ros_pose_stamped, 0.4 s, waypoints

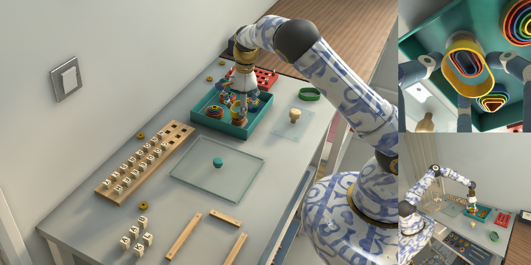R 535 -214 69, 0 -1 -100, 50 -86 1, 55, tips 0 -35 147, 31 18 147, -31 18 146. Base. Camera 131 811 864, 37 -68 -64, -87 -49 2
pose: {position: {x: 0.5351, y: -0.2136, z: 0.0694}, orientation: {x: 0.966, y: 0.260, z: 0.001, w: 0.004}}
gripper: {position: 0.0549}
thumb: {thumb_x: 0.0000, thumb_y: -0.0351, thumb_z: 0.1468}
index: {index_x: 0.0306, index_y: 0.0178, index_z: 0.1465}
middle: {middle_x: -0.0312, middle_y: 0.0177, middle_z: 0.1463}
base: {forward: 0.0000, left: 0.0000, turn_left: 0.000}

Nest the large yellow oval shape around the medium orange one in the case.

pose: {position: {x: 0.5307, y: -0.2161, z: 0.0544}, orientation: {x: 0.963, y: 0.269, z: -0.002, w: 0.004}}
gripper: {position: 0.0411}
thumb: {thumb_x: 0.0000, thumb_y: -0.0322, thumb_z: 0.1461}
index: {index_x: 0.0262, index_y: 0.0153, index_z: 0.1453}
middle: {middle_x: -0.0268, middle_y: 0.0152, middle_z: 0.1450}
base: {forward: 0.0000, left: 0.0001, turn_left: 0.000}
